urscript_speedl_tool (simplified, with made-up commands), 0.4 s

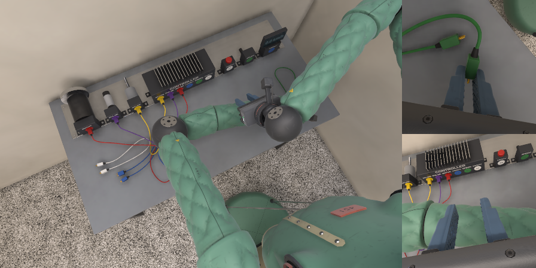R 141 735 318, -30 73 62, 90 0 44, 31. L 379 1088 365, 1 100 0, -55 1 -84, 12. Base. Camera 1141, 1 96 27, 100 -1 0

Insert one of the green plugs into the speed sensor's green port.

right: speedl(in_tool([0.000, 0.000, 0.000, 0.00, 0.00, 0.00]), a=5)
right: rq_move(184)
left: speedl(in_tool([-0.144, 0.026, -0.016, 0.42, 0.04, 0.32]), a=5)
left: rq_move(255)
set_base([0.000, 0.000, 0.000])
